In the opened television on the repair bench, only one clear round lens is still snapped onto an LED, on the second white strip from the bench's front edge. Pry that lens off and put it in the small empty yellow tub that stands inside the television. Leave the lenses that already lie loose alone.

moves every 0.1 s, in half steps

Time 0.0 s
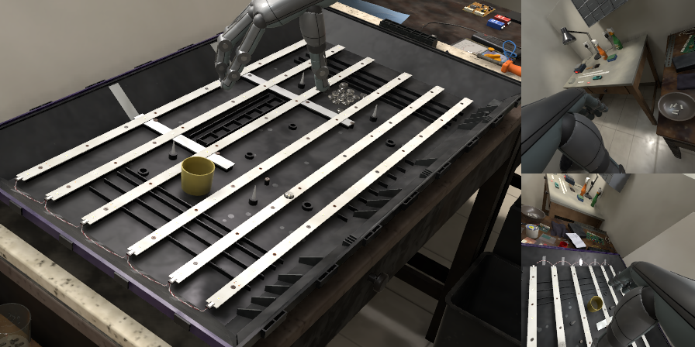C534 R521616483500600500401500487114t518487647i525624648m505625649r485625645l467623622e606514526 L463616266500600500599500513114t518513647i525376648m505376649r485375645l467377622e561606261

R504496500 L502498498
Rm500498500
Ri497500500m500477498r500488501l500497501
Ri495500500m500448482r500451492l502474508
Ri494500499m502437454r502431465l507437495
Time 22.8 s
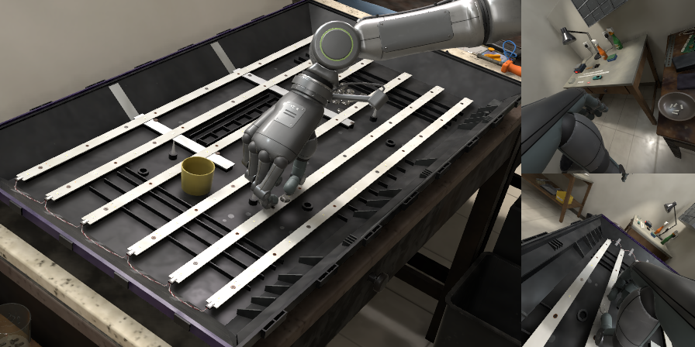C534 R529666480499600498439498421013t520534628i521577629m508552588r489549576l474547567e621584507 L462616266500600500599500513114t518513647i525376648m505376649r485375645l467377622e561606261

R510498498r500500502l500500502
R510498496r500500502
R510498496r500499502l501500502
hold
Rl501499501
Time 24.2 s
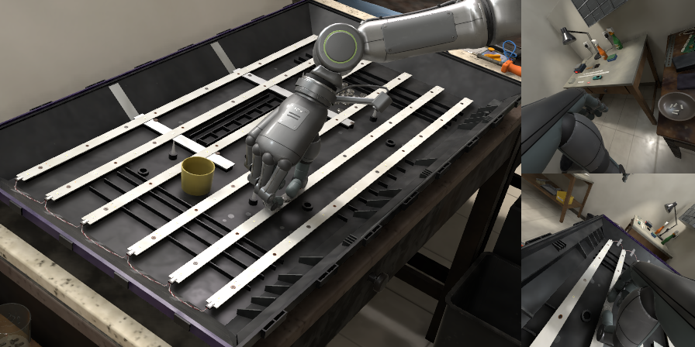C534 R530666479499600498439498421006t520538628i521573629m508552588r489548579l474546571e622585507 L462616266500600500599500513114t518513647i525376648m505376649r485375645l467377622e561606261

Rt500501500i500495500
Rt500502500
Rt500502500i500495500
Rt500503500i500495500
Rt500504500i500495500
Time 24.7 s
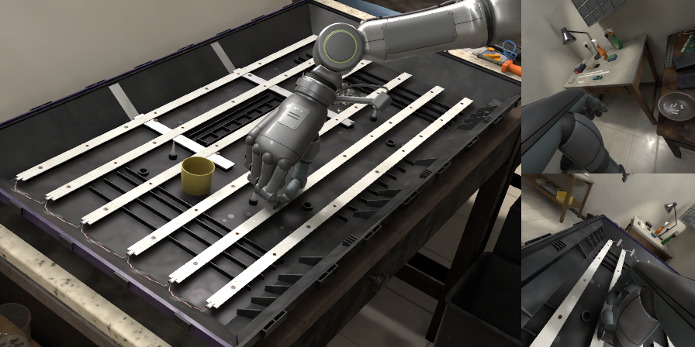C534 R530666479499600498439498421002t520540629i522568630m508552588r489548579l474546571e622584507 L462616266500600500599500513114t518513647i525376648m505376649r485375645l467377622e561606261

Rt500502499i500499499l500500499
Rt501504497i501497497m500500497r500501497l501501497
Rt501506496i501495496m500500496r500500496
Rl501501497
R502496498i501493497m500500496r500500497l501500497
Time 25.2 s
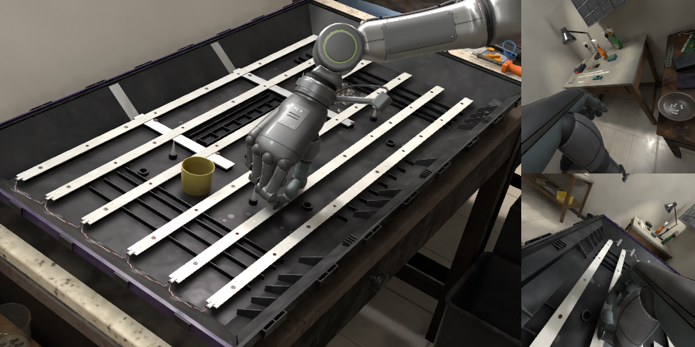C534 R530666479499600498439498421002t521540628i522568630m508552584r489548575l475547567e622584507 L462616266500600500599500513114t518513647i525376648m505376649r485375645l467377622e561606261

R502494498m500500496r500500497
R502492500m500500496r499500497l500500497
R502490500t500507497m500500496r499500497l500500497
R502486500t501507497m500500496r500501497
R502484498m500500497r500501497l500501497
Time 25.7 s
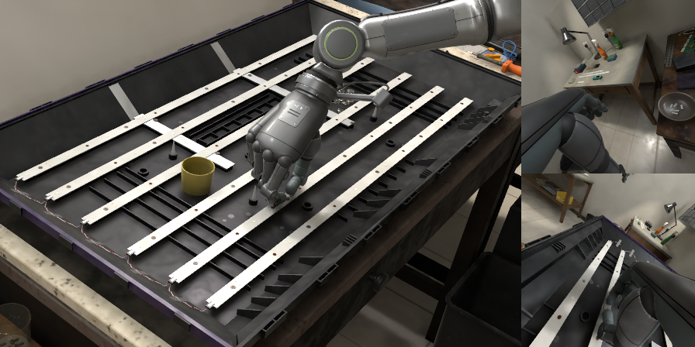C534 R530665479499600498439498421002t521540628i522568630m508552578r488548570l475547563e622583508 L462616266500600500599500513114t518513647i525376648m505376649r485375645l467377622e561606261

R502484498m500501497r500501497
R504484498
Rm500501498r500502499l500501499
hold
R502496498
Rr499501499l500501500
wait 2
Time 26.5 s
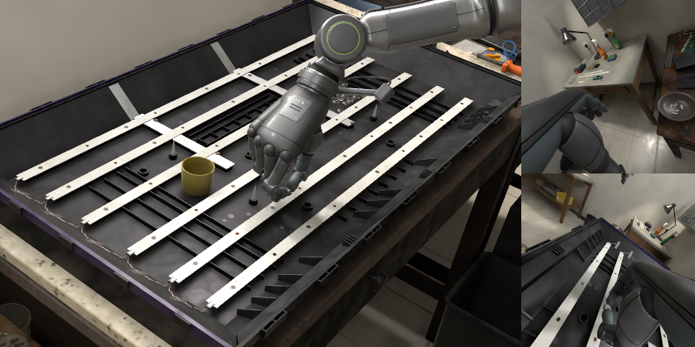C534 R530663479499600498439498421003t521540628i522568630m508554574r488551567l474550561e623581509 L462616266500600500599500513114t518513647i525376648m505376649r485375645l467377622e561606261

R492480500
R478464505
R446452511502500500500
R417456516
R391468521
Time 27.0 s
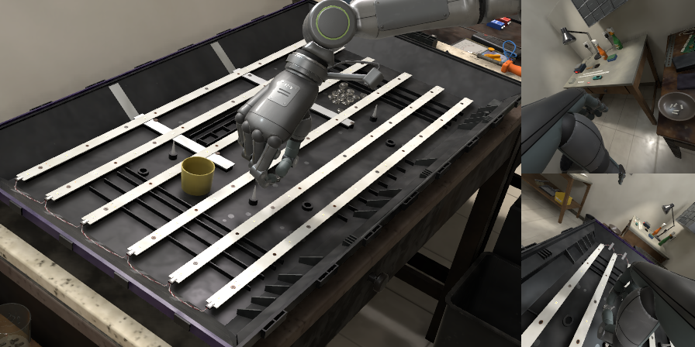C534 R523657481499600499439498421003t521540628i522568630m508554574r488551567l474550561e616579511 L463616266500600500599500513114t518513647i525376648m505376649r485375645l467377622e561606261

R381482524502500500500
R385498524
R395508519
R419514516502502500500
R444516509
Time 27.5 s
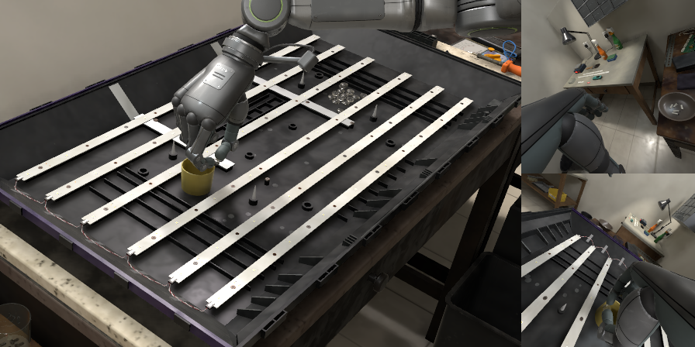C534 R502656485500600499439499421003t521540628i522568630m508554574r488551567l474550561e595586505 L462616266500600500599500513114t518513647i525376648m505376649r485375645l467377622e561606261

R472512505
R490506500502500500500
hold
hold
hold
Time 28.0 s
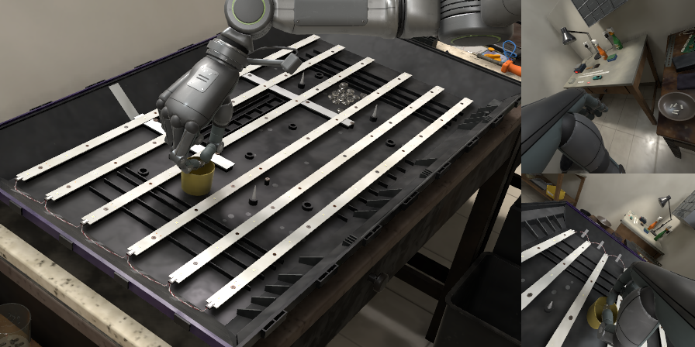C534 R496659486500600500439500421003t521540628i522568630m508554574r488551567l474550561e591588503 L463616266500600500599500513114t518513647i525376648m505376649r485375645l467377622e561606260

Rt500503499i500497499
R502496500502498502500t500501500i500499500
Rt500499500i500501500
R502496500
Rt500498500i500502500
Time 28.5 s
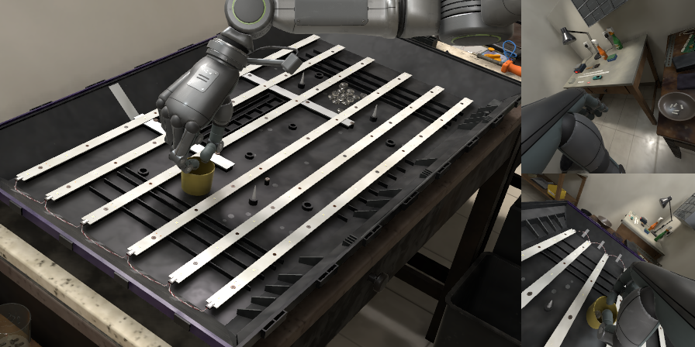C534 R496658486499600500439500421004t521539628i522568630m508554574r488551567l474550561e591588503 L462616266500600500599500513114t518513647i525376648m505376649r485375645l467377622e561606260

Rt500499500i500503500m500499506r500499502l501498503
R502496498t500496500i499506500m500499507r500498508l500499503
R502492498t500499500i499502500m500500507r500499505l501498506
R502480498t500497500i499504500m499500507l500499503
R502466500m499499506r500500502l500500502
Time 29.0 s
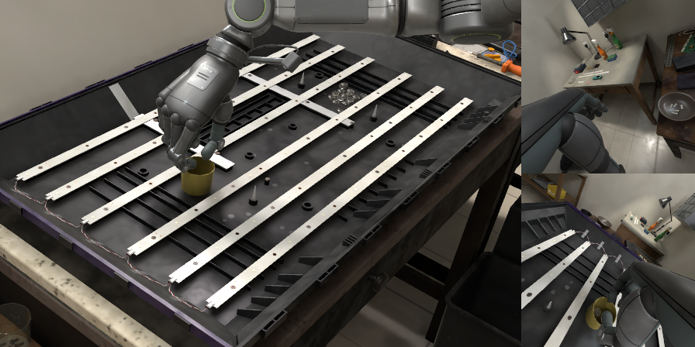C534 R496657486499600500439500421010t520536628i521574630m507552585r488549573l474547566e591588504 L462616266500600500599500513114t518513647i525376648m505376649r485375645l467377622e561606261

R500444500t500495500i500506499l500500502
R498422498t500498500i500502499m500500502r500500502
R494406496t500496500i500504500r500500502l501500502
R492398496m500500501r500500502l501500502
R488398497t499494500i499505500r500500502
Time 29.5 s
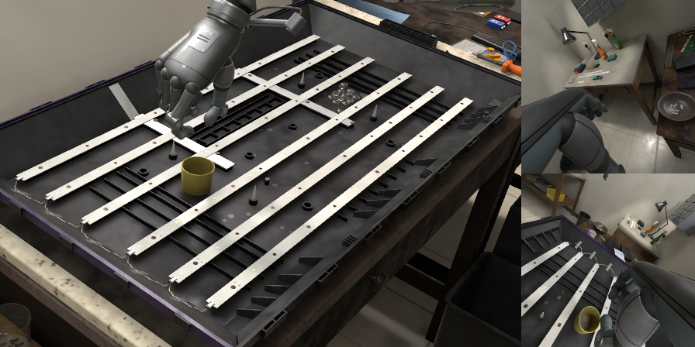C534 R495641486499600501439500421018t520530628i521580630m507552588r488549576l474547569e591579510 L462616266500600500599500513114t518513647i525376648m505376649r485375645l467377622e561606261

R486402497t499492501i499507500r500499502
R486420497t499494500l500499501
R488440497t500498500r500499501
R494466496
hold
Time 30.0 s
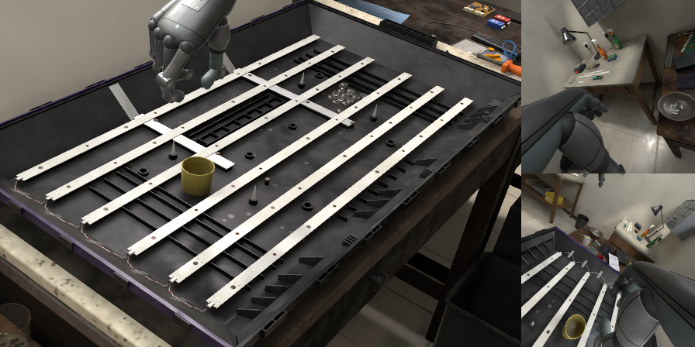C534 R492627486499600501439500421027t520525628i520587630m507552588r488548578l474546570e589569515 L462616266500600500599500513114t518513647i525376648m505376649r485375645l467377622e561606260

hold
hold
hold
hold
hold
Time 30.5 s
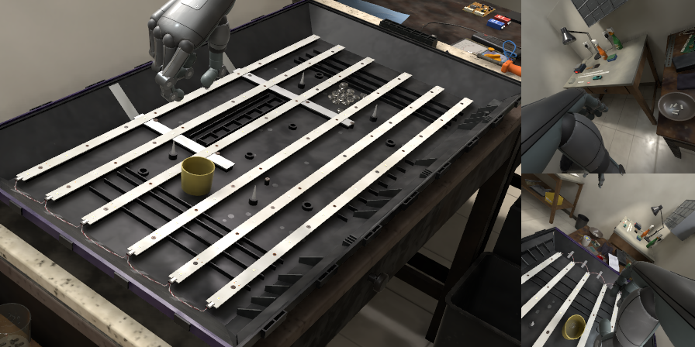C534 R492627486499600500439500421027t520525628i520587630m507552588r488548578l474546570e589568515 L462616266500600500599500513114t518513647i525376648m505376649r485375645l467377622e561606260

hold
hold
hold
hold
hold
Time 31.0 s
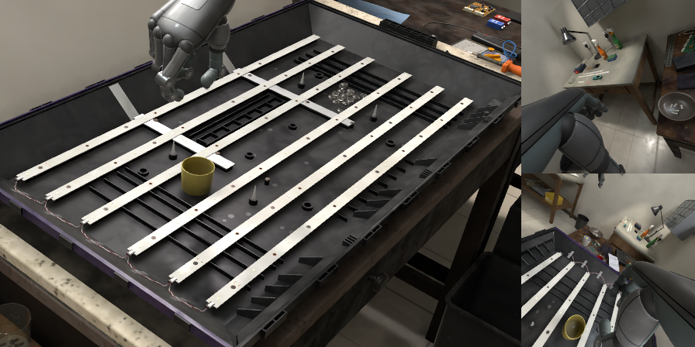C534 R492627486499600500439500421027t520525628i520587630m507552588r488548578l474546570e589568515 L462616266500600500599500513114t518513647i525376648m505376649r485375645l467377622e561606260

done
